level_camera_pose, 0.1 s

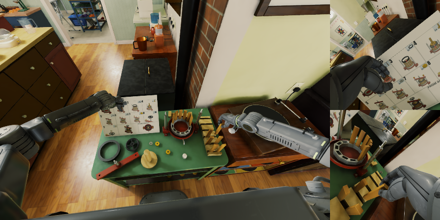R 334 609 368, 0 100 2, -31 -2 95, 5, tips 13 30 104, 20 48 105, 5 48 105, -8 34 52, -17 33 47. L -264 560 459, 5 100 2, 16 1 -99, 20, tips 12 -23 105, 20 -55 106, 5 -56 105, -8 -33 56, -18 -33 50. Base. Head -6 52. Camera 787, 0 78 62, 100 0 0
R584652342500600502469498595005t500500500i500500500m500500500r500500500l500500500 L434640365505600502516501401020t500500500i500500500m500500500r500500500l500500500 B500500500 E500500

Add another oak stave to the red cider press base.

R582639342499600506450494586000t501511496i499494498m500494498r500500499l500500499 Li500501500
